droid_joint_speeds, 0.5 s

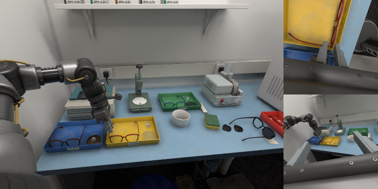R joints 74 59 -40 144 -36 -4 -66, 414 -108 393, 35 93 -7, 93 -36 -1, 110. L joints 125 76 -128 106 -72 16 -104, 435 494 88, 10 -24 -97, -70 -70 10, 17. Torso joints 747. Camera 121 56 568, 67 54 -50, 63 -78 0

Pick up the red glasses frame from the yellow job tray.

[-0.01, 0.00, 0.00, 0.00, 0.00, 0.00, -0.01, 0.00, -0.06, -0.03, 0.00, 0.06, 0.07, -0.07, 0.07, 0.84, 0.000]
